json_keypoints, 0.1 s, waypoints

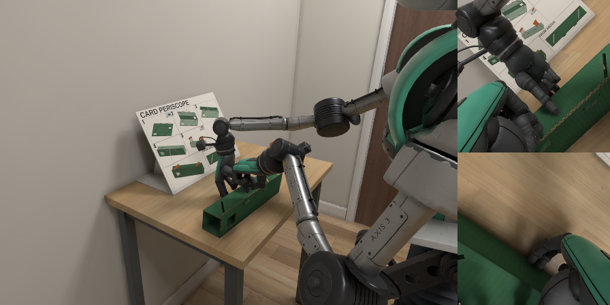R 488 -99 41, -76 14 -63, 62 -11 -77, 62, tips 14 5 124, 24 82 125, 6 81 125, -10 40 67, -19 35 61. L 441 -57 94, 20 -9 -97, -90 37 -22, 0, tips 21 -44 80, 17 -48 125, 6 -43 75, -9 -40 66, -20 -34 60. Base. Camera 126 661 530, 43 -82 -38, -88 -47 1
{"right": {"points": [579.5, -116.5, 117.4, 462.8, -94.8, 73.0, 513.6, -104.1, 9.8], "thumb": [14.0, 4.9, 123.7], "index": [23.7, 81.5, 125.2], "middle": [6.4, 81.5, 124.7], "ring": [-9.8, 40.1, 66.6], "little": [-19.4, 34.5, 60.9]}, "left": {"points": [416.5, -45.5, 211.4, 431.9, -52.8, 92.2, 449.9, -60.2, 96.6], "thumb": [20.8, -44.0, 80.2], "index": [17.1, -48.3, 124.6], "middle": [6.4, -43.4, 74.8], "ring": [-9.5, -40.3, 66.3], "little": [-20.2, -34.3, 60.5]}, "base": [0.0, 0.0, 0.000]}

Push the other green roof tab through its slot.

{"right": {"points": [579.7, -117.0, 115.9, 467.7, -96.1, 65.7, 509.1, -103.8, 14.2], "thumb": [14.6, 12.9, 123.9], "index": [23.6, 81.4, 125.2], "middle": [6.4, 79.9, 125.0], "ring": [-9.9, 40.2, 66.6], "little": [-18.9, 34.7, 60.6]}, "left": {"points": [395.0, -24.7, 215.6, 424.8, -35.8, 99.5, 442.5, -41.9, 106.3], "thumb": [21.8, -45.1, 81.3], "index": [17.7, -47.4, 124.7], "middle": [6.2, -43.7, 75.2], "ring": [-10.0, -40.4, 66.4], "little": [-20.1, -34.3, 60.5]}, "base": [-0.1, -0.2, 0.000]}
